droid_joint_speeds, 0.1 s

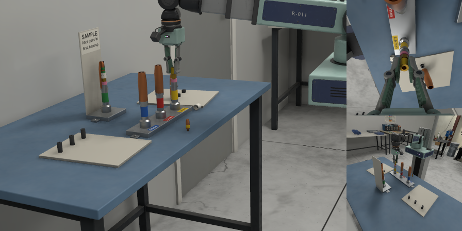R joints -17 98 62 62 0 -98 111, 604 166 994, 0 0 -100, 100 -8 0, 15. Torso joints 651. Camera -205 1782 1388, 43 -85 -29, -90 -44 -5

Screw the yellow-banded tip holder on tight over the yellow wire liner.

[0.00, 0.01, 0.000, 0.000, 0.00, -0.01, 2.10, 0.92, 0.000]
